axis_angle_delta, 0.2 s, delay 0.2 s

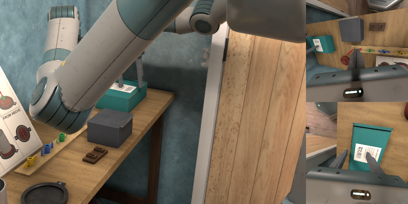R 704 -285 84, -15 -6 -99, 92 35 -16, 74. L 596 72 160, 15 -31 -94, -40 85 -34, 1. Base. Camera -211 761 575, 56 -74 -37, -78 -63 6

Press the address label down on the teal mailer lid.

right position: 1.2 0.4 0.9; rotation: 0.32 -0.95 0.01 2.3; gripper: 6.9
left position: 0.0 0.0 0.0; gripper: 0.5
base: 0.0 0.0 0.0
